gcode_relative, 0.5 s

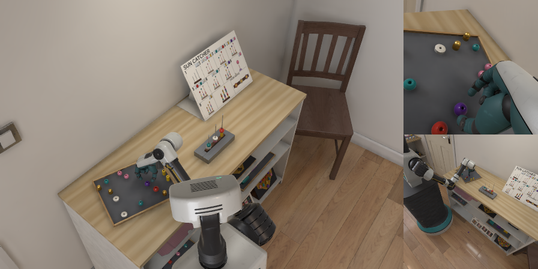R 577 -196 850, -7 12 -99, 83 56 1, 20, tips 15 23 124, 15 72 126, 6 43 74, -10 40 66, -21 39 60. Base. Camera -230 302 2063, 49 -50 -72, -71 -70 0

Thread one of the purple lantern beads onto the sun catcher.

G91 G1 X0.6 Y-0.7 Z-23.5 A-0.3 B-0.2 C0.0 S12.6
M100 (thumb) 0.1 5.2 0.0
M100 (index) 0.1 -4.9 0.1
